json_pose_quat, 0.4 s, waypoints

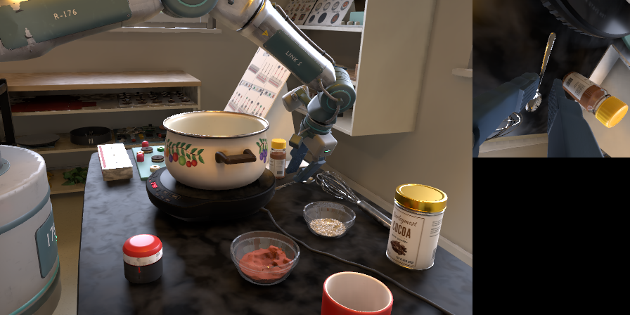R 720 156 43, -11 45 -88, -21 86 47, 19. Base. Camera 284 -710 397, 29 90 -32, 95 -30 2
{"arm": {"position": [0.720, 0.156, 0.043], "rotation": [0.028, 0.116, -0.964, -0.239], "gripper": 0.019}, "base": [0.000, 0.000, 0.000]}

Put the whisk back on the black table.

{"arm": {"position": [0.731, 0.131, 0.101], "rotation": [0.010, 0.023, -0.974, -0.224], "gripper": 0.038}, "base": [0.000, 0.000, 0.001]}
